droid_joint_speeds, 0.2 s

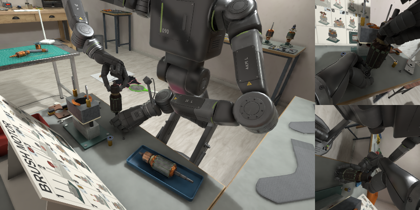R joints 111 41 -136 119 -16 27 29, 326 -48 979, 36 54 -76, -83 55 0, 24, tips 16 26 124, 24 66 124, 7 66 124, -10 43 56, -22 42 51. L joints 44 37 -100 116 -23 -47 139, 331 -37 838, 6 -74 -67, -100 -3 -6, 19, tips 15 -23 125, 15 -70 125, 7 -44 75, -10 -40 66, -21 -39 60. Torso joints 358. Base. Camera 694 490 1303, -64 -56 -52, -69 72 6

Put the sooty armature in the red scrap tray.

[0.00, 0.00, 0.00, 0.00, 0.00, 0.00, 0.00, 0.90, 0.000, 0.000, 0.000, 0.000, 0.000, 0.000, 0.000, 0.000, 0.000, 0.000, 0.000, 0.000, 0.000, 0.000, 0.000, 0.21, -0.01, -0.09, 0.08, 0.28, -0.07, -0.05, 0.81, 0.000, 0.000, 0.000, 0.000, 0.000, 0.000, 0.000, 0.000, 0.000, 0.000, 0.000, 0.000, 0.000, 0.000, 0.000, -0.001, 0.000, 0.000, 0.00]
